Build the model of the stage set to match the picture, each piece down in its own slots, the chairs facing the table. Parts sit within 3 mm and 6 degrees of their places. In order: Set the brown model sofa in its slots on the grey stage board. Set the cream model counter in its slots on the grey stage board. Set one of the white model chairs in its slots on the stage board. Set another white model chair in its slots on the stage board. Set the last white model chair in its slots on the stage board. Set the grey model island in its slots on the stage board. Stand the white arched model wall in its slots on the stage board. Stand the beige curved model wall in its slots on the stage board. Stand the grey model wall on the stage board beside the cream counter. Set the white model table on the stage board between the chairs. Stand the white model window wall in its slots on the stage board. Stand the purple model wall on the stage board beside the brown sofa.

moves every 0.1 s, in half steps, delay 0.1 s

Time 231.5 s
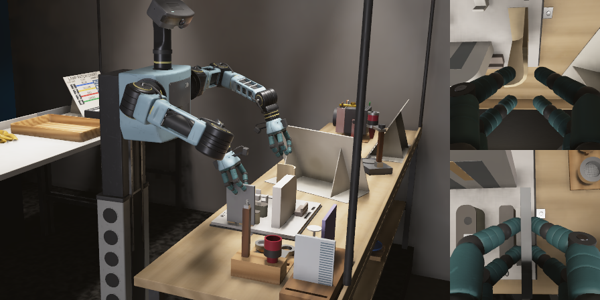C515 R517658724543589484460503408003t518491630i519510630m481510631r481491630e494600656 L561643791533593482543502590019t519517631i519482631m481483631r481517631e494577859

R503506510495500503500e513486525
R501506506496500502500
hold
R498500501
hold
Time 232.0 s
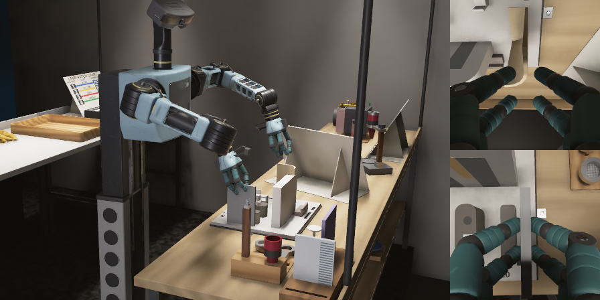C515 R518659725542589481460499408003t518491630i519510630m481510631r481491630e497598660 L561643791533593482543502590019t519517631i519482631m481483631r481517631e494576859

hold
Rt500518491i500471481m500470481r500528482 L496480502
Rt500505498i500491496m500491496r500509496 L495458503
R496498497t500499500i500501500m500501500r500499500 L496438502
Rt500497500i500503500m500503500r500497500 L499430498
Rt500495500i500505500m500505500r500494500 L501446497
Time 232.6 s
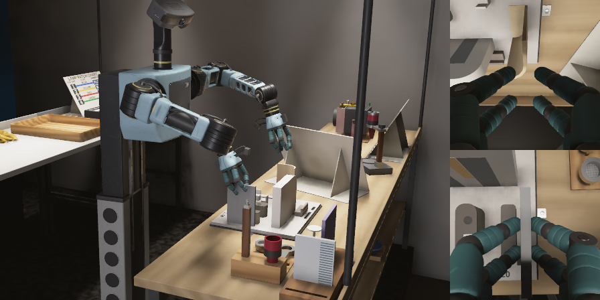C515 R518659725542589481460499408007t518489631i519512631m481512631r481489631e497598661 L560637792533593482543502590019t519517631i519482631m481483631r481517631e493576859

R497496499t500492500i500507500m500507500r500492500 L500466496
R494480501
R489460504i500503500e511472503
R479432507i500501500e519446510
R475408509e526416513 L497498499
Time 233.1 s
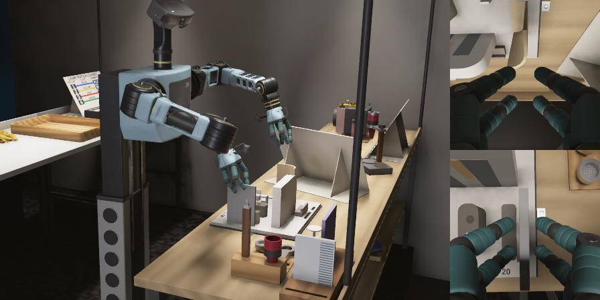C515 R517656726542589481460499408022t518481631i519519631m481519631r481481631e497597661 L561631791533593482543502590019t519517631i519482631m481483631r481517631e493575859

R481390506e525394512
R491384500e518376508
R507396492e507380496
R518414488
R518444488
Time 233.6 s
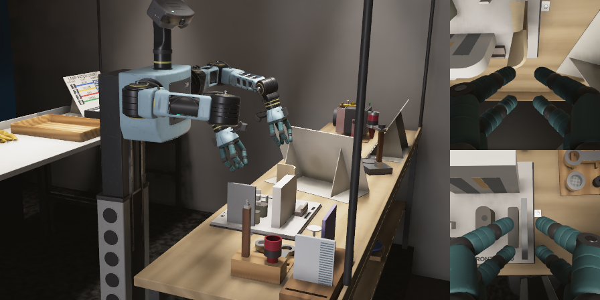C515 R515637726542589481460500408022t518481631i519519631m481519631r481481631e501578662 L561631792533593482543502590019t519517631i519482631m481483631r481517631e493575859

hold
R504486495
hold
hold
hold
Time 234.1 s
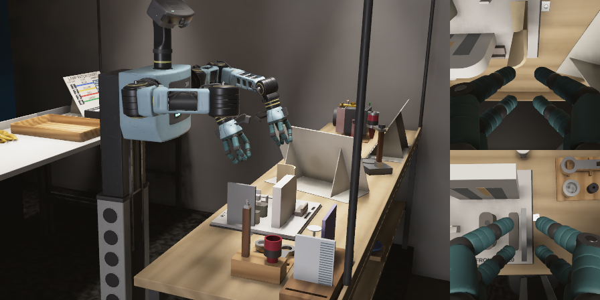C515 R518631725542589481460499408022t518481631i519519631m481519631r481481631e501571660 L561631792533593482543502590019t519517631i519482631m481483631r481517631e493575859

hold
hold
hold
L496498497
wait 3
B500500503
B499501511
B498502524
B497503537
